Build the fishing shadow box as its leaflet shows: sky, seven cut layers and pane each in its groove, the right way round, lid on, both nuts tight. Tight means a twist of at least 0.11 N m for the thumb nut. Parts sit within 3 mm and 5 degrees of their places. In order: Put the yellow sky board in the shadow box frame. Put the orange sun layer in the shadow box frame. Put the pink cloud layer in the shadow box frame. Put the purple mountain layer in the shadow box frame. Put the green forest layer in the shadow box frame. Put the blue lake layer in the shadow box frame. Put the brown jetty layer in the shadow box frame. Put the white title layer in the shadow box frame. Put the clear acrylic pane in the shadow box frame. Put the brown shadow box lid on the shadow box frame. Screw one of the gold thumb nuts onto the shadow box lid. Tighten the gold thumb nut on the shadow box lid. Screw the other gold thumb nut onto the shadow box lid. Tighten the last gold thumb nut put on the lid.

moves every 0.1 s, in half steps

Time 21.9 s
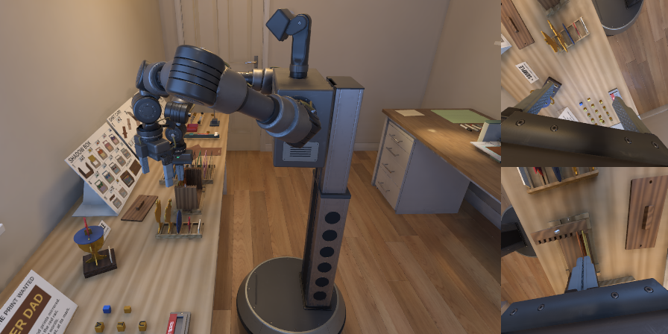C528 R428668540499600500400499496001e446569591 L433617454500600500576500435110e475534411

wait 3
R500500500
R500498500500500500514
R500498500500500500509
hold
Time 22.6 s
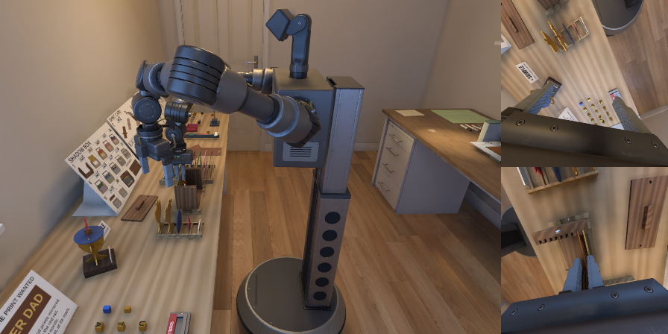C528 R428668540499600500400499496015e446569591 L433617454500600500576499435110e475534411

hold
hold
hold
hold
R505478519
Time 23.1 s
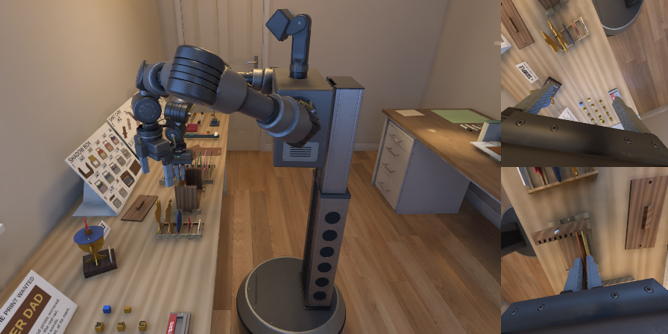C528 R428668540499600500400499496010e446569591 L433617454500600500576499435110e475534411

R513460542500500500512e503462545
R522460575e506458577
R530480600e509472597
R532494616
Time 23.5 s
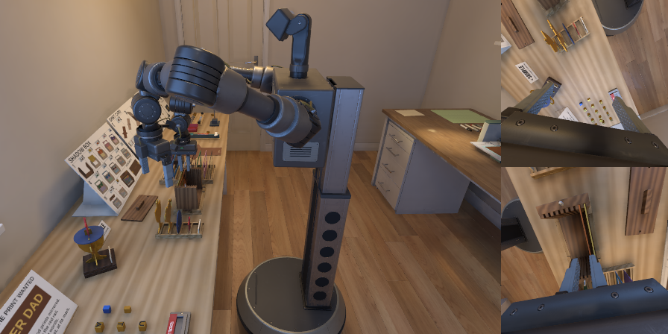C528 R432662553499600500400499496022e447562605 L433617454500600500576500435110e475534411

R531498618
R533500618501500498500
R535500617
R533502611
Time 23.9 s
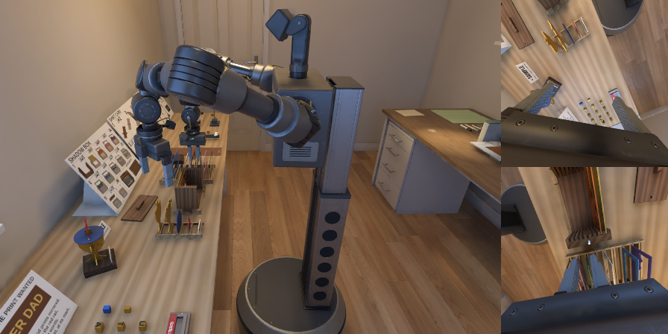C528 R439662576500600500400500496022e452561627 L433617454500600500576499435110e475534411

R529504602e538496591
R525512587e534504576
R521518571e530506558
R515520550e521510542
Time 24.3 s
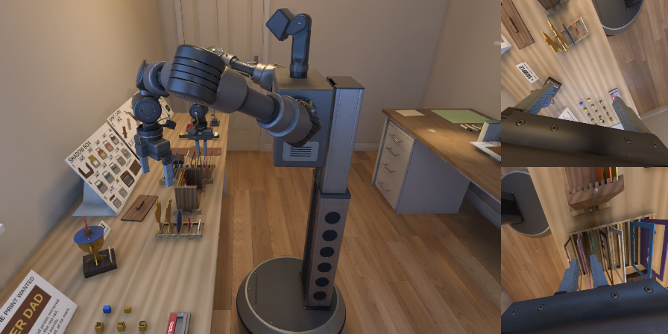C528 R444664594500600500400500496022e459562643 L433617454500600500576499435110e475534411

R509518533e513512528
R504510515
hold
R500502500
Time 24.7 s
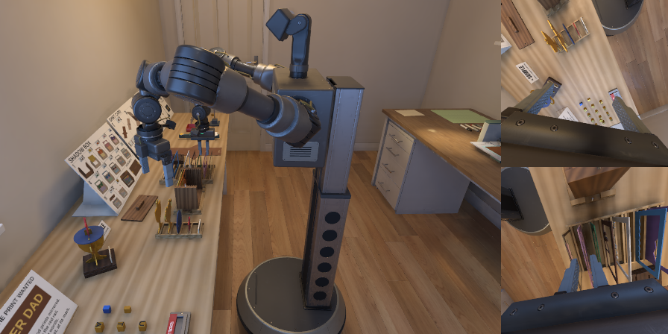C528 R445666598500600500400500496022e461563647 L433617454500600499576499435110e475533411

hold
hold
hold
R502514499
R502528499
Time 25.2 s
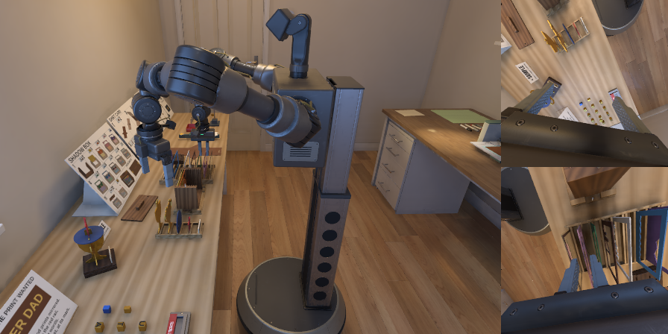C528 R446668598500600500400500496022e461564646 L433617454500600500576499435110e475534411

R502532499
R498522501
R500510500
hold
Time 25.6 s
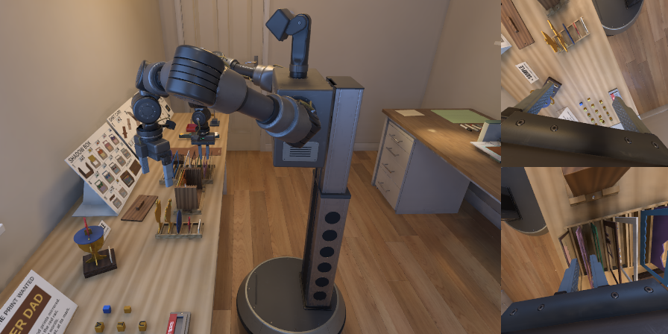C528 R445672598500600500400500496022e460567646 L433617454500600500576499435110e475534411

hold
R500500500500500500478
hold
hold
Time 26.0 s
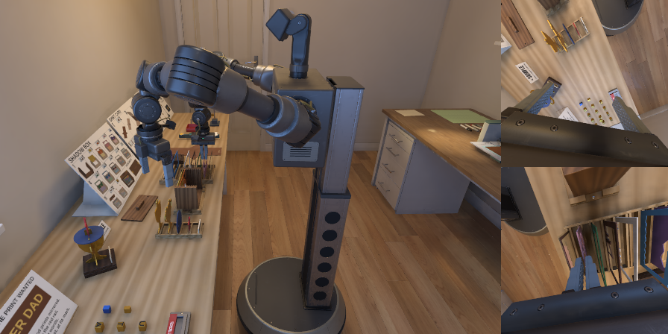C528 R445672598500600500400500496002e460568646 L433617454500600500576499435110e475534411

hold
hold
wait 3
R500472500
R500442500
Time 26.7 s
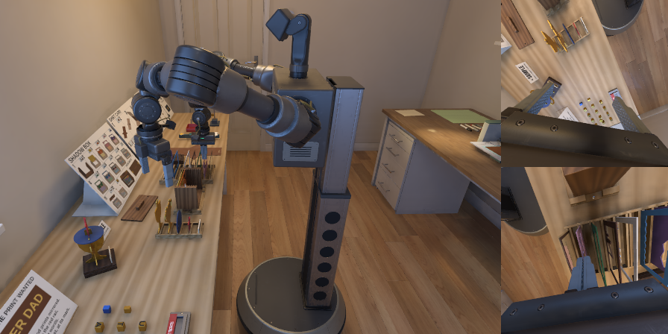C528 R445671598500600500400500496001e460567646 L433617454500600500576499435110e475534411

R499412498
R501400498
R501390498e528418505
R498388492e529416499
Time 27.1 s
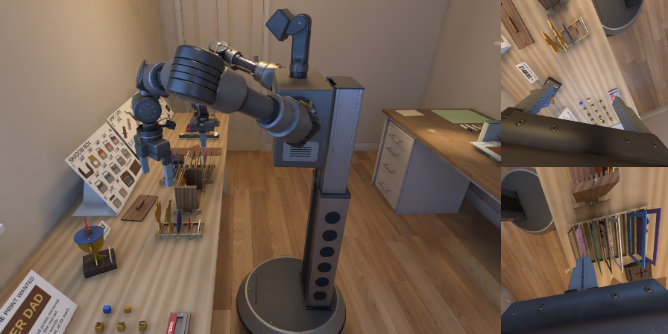C528 R446652598500600500400500496001e465553648 L433617454500600500576499435110e475534411

R491400467e514424476
R485420436
R478450409
R472478394
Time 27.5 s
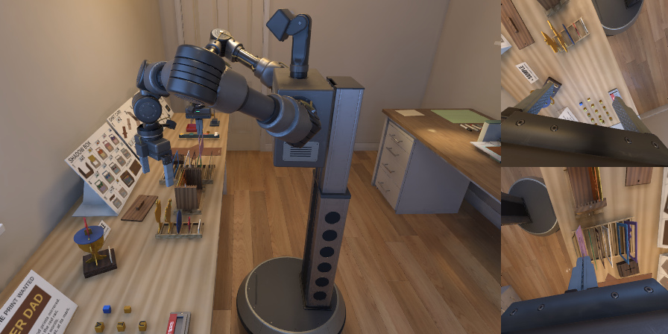C528 R443635587500600500400500496001e464541639 L433617454500600499576499435110e475534411

R472496385
R472500385
R473500387
R473500387e474502393
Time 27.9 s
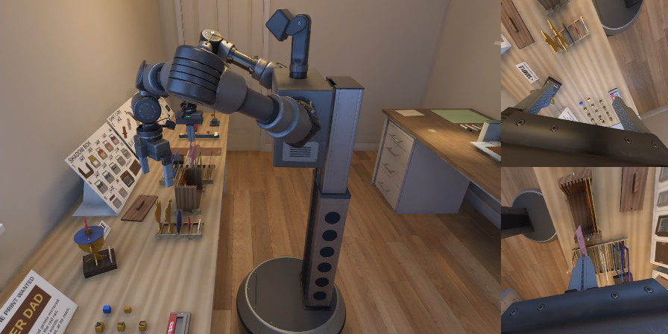C528 R437635565500600500400500496001e456542618 L433617454500600499576499435110e475534411

R477500394498500501500e482502399
R479502404
R482506422
R484512438
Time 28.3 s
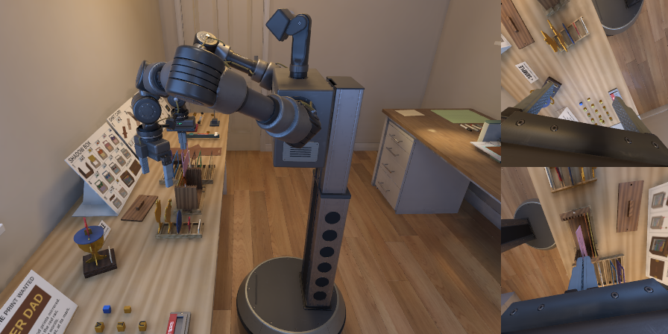C528 R432635546501600500400501496001e453543600 L433617454500600500576500435110e475534411

R490520461
R495524481
R498518494
hold
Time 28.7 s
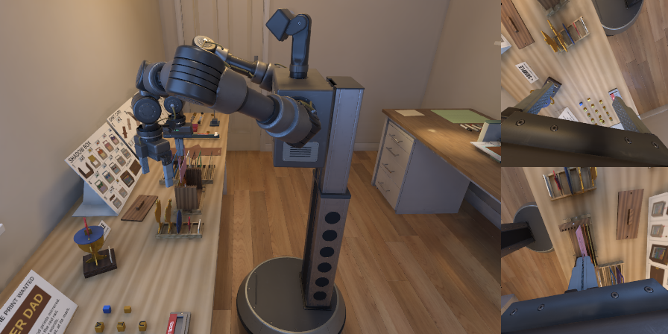C528 R431639540501600500400500496001e451546594 L433617454500600500576499435110e475534411

hold
hold
hold
R501506502
R499514504
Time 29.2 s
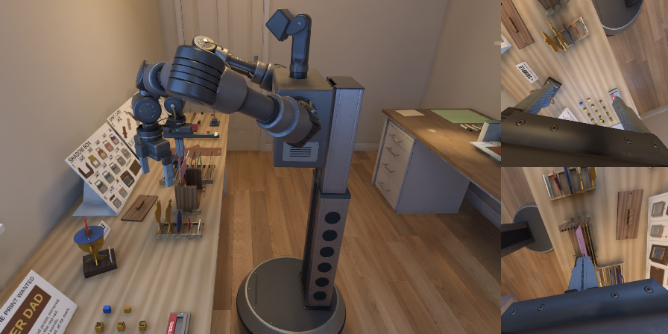C528 R431640540500600500400500496001e451546594 L433617454500600500576499435110e475534411

R499518504
R501516502
R502516499
R501516498
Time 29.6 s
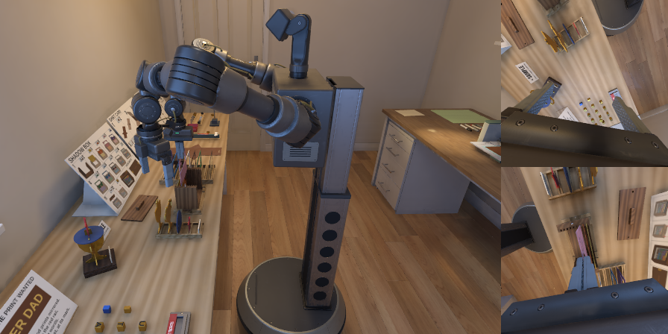C528 R431643541500600500400500496001e451549594 L433617454500600500576499435110e475534411

R500512500
hold
hold
hold
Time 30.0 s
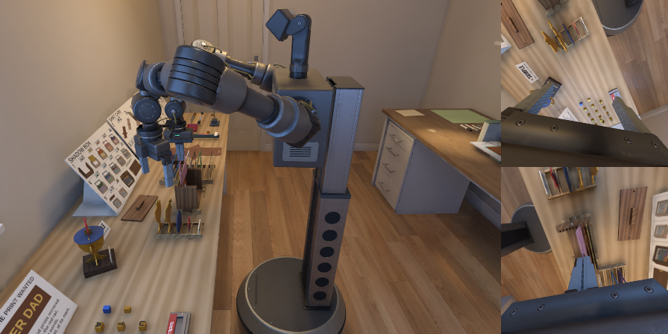C528 R431645541500600500400500496001e450550594 L433617454500600500576499435110e475534411

R500530500
R500560500
R500586500
R500588500
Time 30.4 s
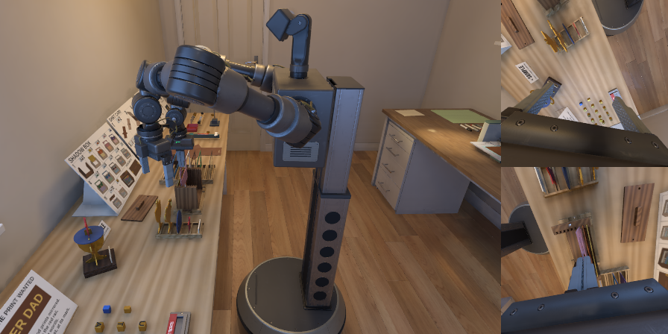C528 R431654541500600500400500496001e448557593 L433617454500600500576500435110e475534411

R502578499
R501556502
R502534499
R502520499500500500514
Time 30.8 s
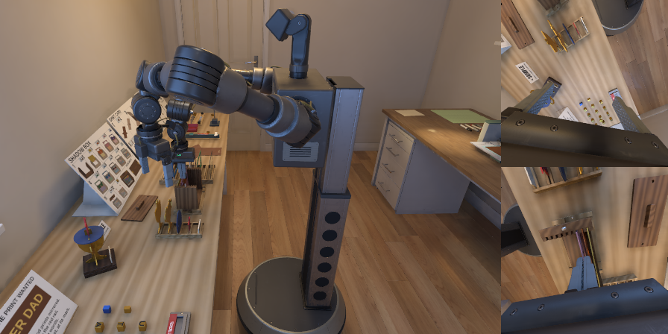C528 R431667541500600500400500496001e447566592 L433617454500600500576499435110e475534411

R500510500500500500509
hold
hold
hold
hold
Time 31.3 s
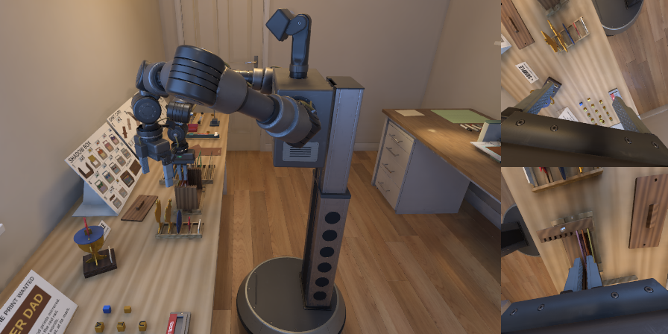C528 R431668541500600500400500496010e446567591 L433617454500600500576499435110e475534411

R491478515
R481462532500500500512
R468462558
R459480579
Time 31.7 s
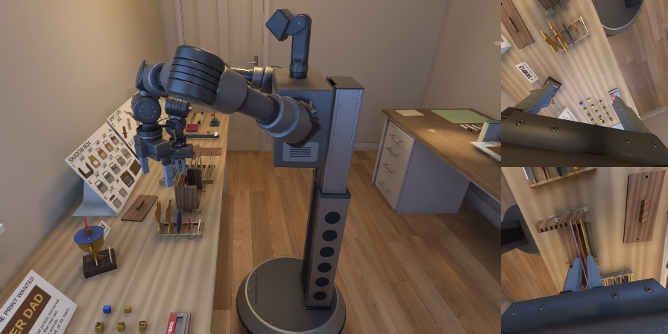C528 R428663546500600500400500496018e447563596 L433617454500600500576500435110e475534411

R450492594e505486565
R447498597e506490563
R445500599e506494556
R447500597
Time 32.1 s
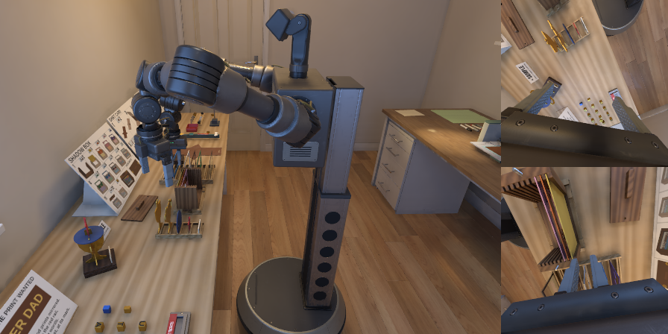C528 R418662565501600500400501496022e448561609 L433617454500600500576499435110e475534411

R447498597
R448500592e506514548
R450504587e505522542
R458508577e505520534
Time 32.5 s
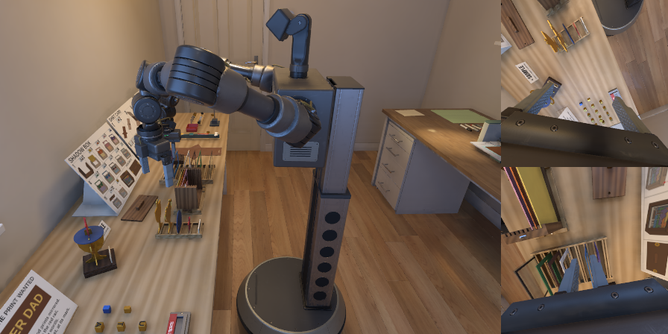C528 R407662583501600499400501496022e449563618 L433617454500600500576500435110e475534411

R465512565e502522522
R472516551e500526516
R479518539e499528511
R486518526
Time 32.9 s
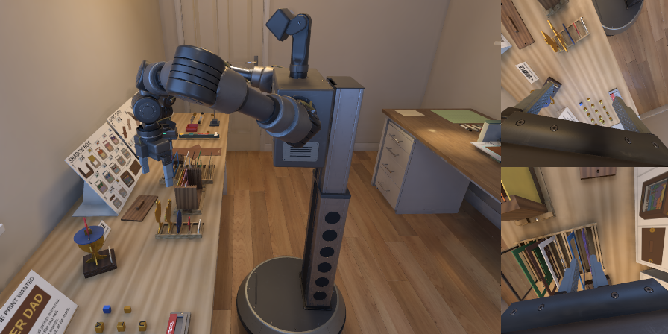C528 R401665595501600499400501496022e450568622 L433617454500600500576500435110e475533411

R493510514
R497504505
R500500500
hold
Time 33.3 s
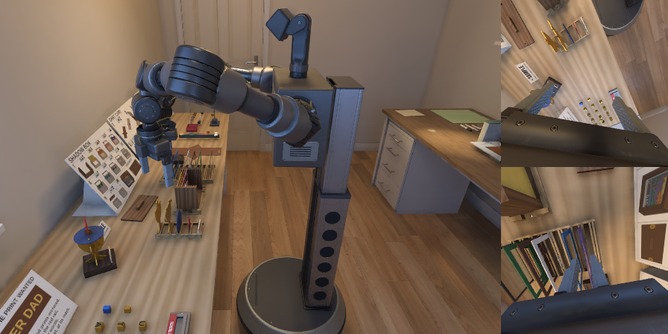C528 R400666596500600500400500496022e450569622 L433617454500600500576499435110e475533411

hold
hold
R500514500
R500528500
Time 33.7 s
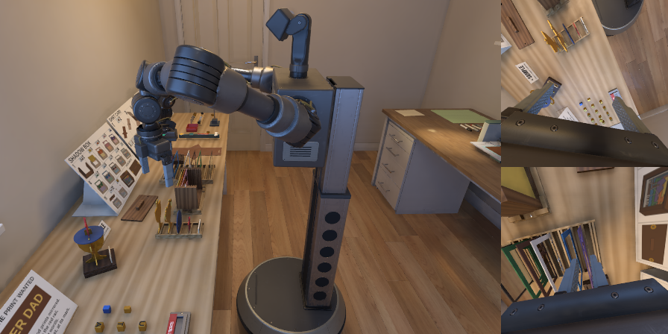C528 R401668596500600500400500496022e450569622 L433617454500600500576499435110e475533411

R500532500
R498522501501500502500
R499512498
hold
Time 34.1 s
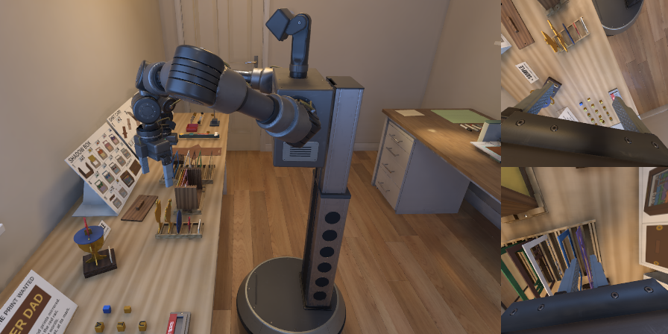C528 R400672596500600500400500496022e449573622 L433617454500600500576499435110e475533411

hold
R500498500500500500478
hold
hold
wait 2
